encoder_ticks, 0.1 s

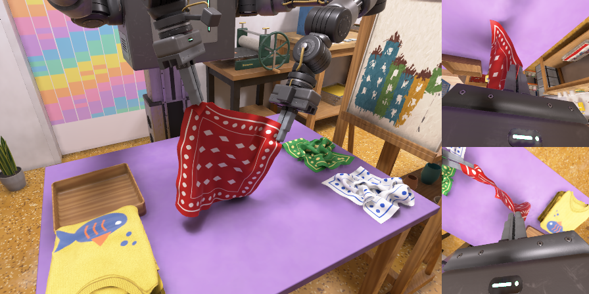R joints 118 27 -104 116 -67 10 -43, 508 -125 1131, 21 18 -96, 70 -71 2, 2. L joints 96 32 -107 110 -42 -6 84, 540 74 1006, 22 -52 -83, 97 19 14, 2. Torso joints 790. Base. Camera 1003 -319 1335, -76 39 -52, 45 89 0
3395,2351,861,3373,1288,2157,1560,2,3138,2415,834,3304,1574,1982,3009,2,790,0,0,2048

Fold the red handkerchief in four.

3385,2342,853,3327,1293,2151,1522,6,3222,2380,817,3282,1484,2039,3021,0,789,0,0,2048
